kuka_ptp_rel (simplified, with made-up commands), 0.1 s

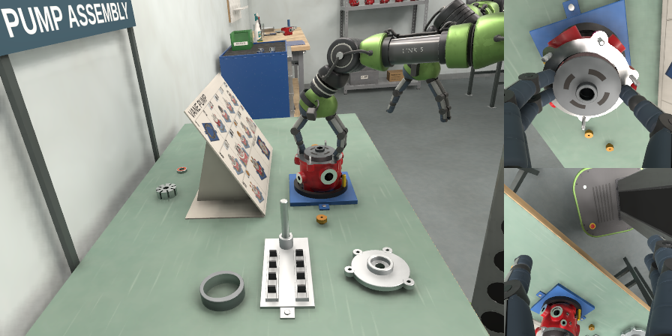R joints -89 -28 123 -40 -98 -88, 154 -25 1003, 0 0 -100, -99 12 0, 126, tips 0 -75 146, 12 74 147, -12 74 147. L joints 2 -35 120 -9 -46 -166, 304 239 964, -1 -1 -100, 98 22 -1, 70, tips 0 44 145, 12 -43 147, -12 -44 147. Torso joints 842. Base. Camera -120 1002 1319, 59 -69 -41, -79 -61 -9

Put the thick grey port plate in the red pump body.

R: PTP_REL {A1 0.07, A2 0.04, A3 -0.01, A4 0.01, A5 0.01, A6 -0.08}
L: PTP_REL {A1 0.07, A2 0.04, A3 -0.02, A4 0.08, A5 -0.03, A6 -0.11}
L: GRIP(74.8)
L: SET_thumb({thumb_x 0.0, thumb_y 2.4, thumb_z 0.2})
L: SET_index({index_x 0.0, index_y -1.9, index_z 0.1})
L: SET_middle({middle_x 0.0, middle_y -2.0, middle_z 0.1})
